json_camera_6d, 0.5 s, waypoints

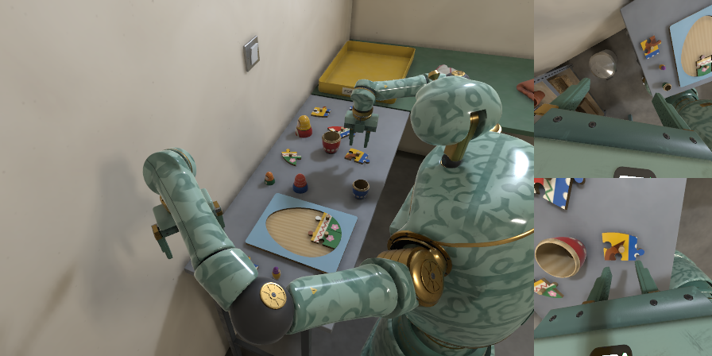R 339 -131 1349, 7 73 68, 94 18 -29, 42. L -156 137 793, 8 72 69, 90 -35 26, 110. Base. Camera 939, -8 -73 -68
{"right": {"position": [0.339, -0.131, 1.349], "rotation": [0.336, -0.664, 0.668, 0.939, 0.180, -0.293], "gripper": 0.042}, "left": {"position": [-0.156, 0.137, 0.793], "rotation": [-0.432, -0.600, 0.674, 0.898, -0.351, 0.263], "gripper": 0.110}, "base": [0.000, 0.000, 0.000]}

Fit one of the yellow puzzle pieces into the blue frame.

{"right": {"position": [0.349, -0.115, 1.387], "rotation": [0.360, -0.665, 0.654, 0.930, 0.197, -0.310], "gripper": 0.042}, "left": {"position": [-0.156, 0.138, 0.793], "rotation": [-0.432, -0.599, 0.674, 0.899, -0.351, 0.263], "gripper": 0.110}, "base": [0.000, 0.000, 0.000]}
